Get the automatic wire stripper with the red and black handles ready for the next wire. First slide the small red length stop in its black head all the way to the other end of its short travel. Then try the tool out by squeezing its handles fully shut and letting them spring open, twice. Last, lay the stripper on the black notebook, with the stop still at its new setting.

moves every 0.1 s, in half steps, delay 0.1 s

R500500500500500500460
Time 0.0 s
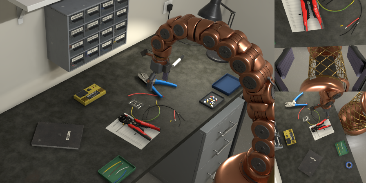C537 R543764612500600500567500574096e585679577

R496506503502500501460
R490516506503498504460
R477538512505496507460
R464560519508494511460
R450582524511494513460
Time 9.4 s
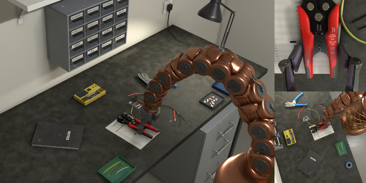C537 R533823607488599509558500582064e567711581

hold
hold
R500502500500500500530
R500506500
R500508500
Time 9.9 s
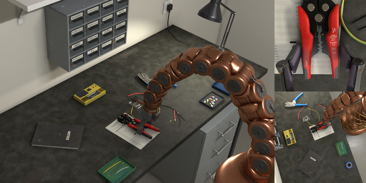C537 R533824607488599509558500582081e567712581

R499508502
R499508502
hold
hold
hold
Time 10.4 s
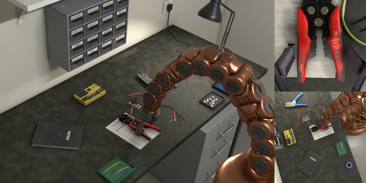C537 R533826607488599509558500582094e567713582

hold
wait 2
R496498503503500504500
R490496506506500510500
R482490511511500518500
R478486515517502523485
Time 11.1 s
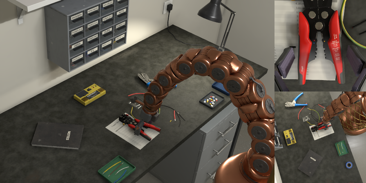C537 R532825608483598512558500582094e567712582

R473486519522502531500
R469490522524500534500
R473496519524500534500
R475498516522500531500
R482502511517500523500
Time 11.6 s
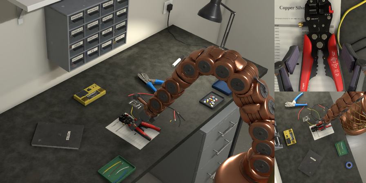C537 R524823614458586530558500581079e572713580

R489500508510500515479
R495500504505500507500
hold
hold
hold
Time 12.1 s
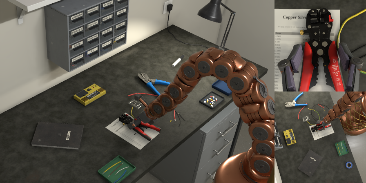C537 R523823615451580535558500581065e573717581

R500500500
hold
hold
R500480500
R500458500
R500442500
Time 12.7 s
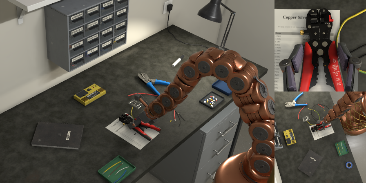C537 R523820615451580535558500581064e574713580

R500444500
R499464502
hold
R500498500
hold
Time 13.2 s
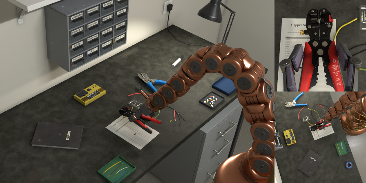C537 R523812615451580535558500581064e576708577

hold
R488498498500498500500
R470498492500494500500
R444498485500490500500
R420498478502486501500
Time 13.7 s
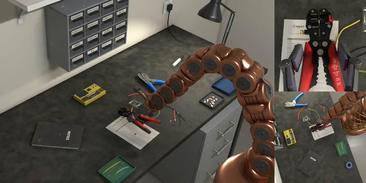C537 R518812614450580534556500583064e573709576

R404500471502484501500
R395498471499482502500
R391496469499482502500
R389496470499480502500
R390496468501480503500
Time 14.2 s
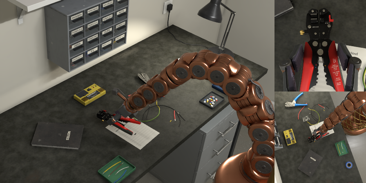C537 R492812607447580526543500590064e558715573

R392498471501480503500
R390498471501480503500
R390498471499482502500
R394496472501482503500
R402496475501484503500
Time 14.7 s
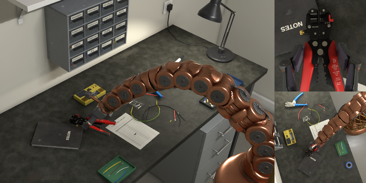C537 R463812599443580516527500596064e543727572

R413496476500484504500
R423500477501486503500
R430496481501488503500
R438502484501490503500
R451508486499492502500
